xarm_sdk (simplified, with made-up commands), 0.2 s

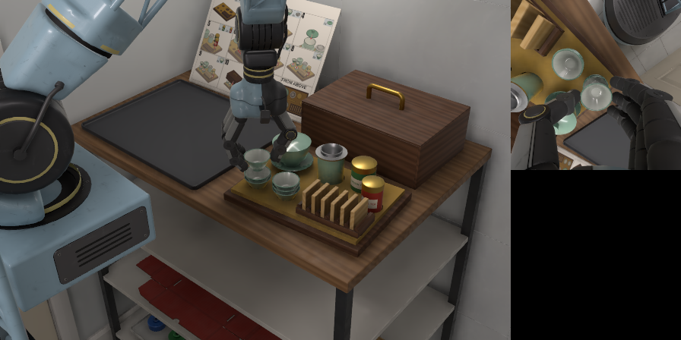R 577 108 108, -3 3 -100, -78 62 4, 53, tips 0 -38 175, 30 32 178, 0 38 178, -30 34 178. Base. Camera -197 -745 838, 56 62 -56, 73 -68 -3
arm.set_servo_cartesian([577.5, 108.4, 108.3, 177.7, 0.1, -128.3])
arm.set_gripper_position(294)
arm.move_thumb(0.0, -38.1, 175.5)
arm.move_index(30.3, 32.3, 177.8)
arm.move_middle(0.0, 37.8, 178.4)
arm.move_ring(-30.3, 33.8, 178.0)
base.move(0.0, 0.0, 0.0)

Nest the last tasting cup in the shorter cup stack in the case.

arm.set_servo_cartesian([578.0, 108.2, 101.6, 177.7, 0.1, -128.3])
arm.set_gripper_position(211)
arm.move_thumb(0.0, -33.6, 174.8)
arm.move_index(30.3, 32.7, 177.9)
arm.move_middle(0.0, 31.8, 177.4)
arm.move_ring(-30.3, 33.7, 178.0)
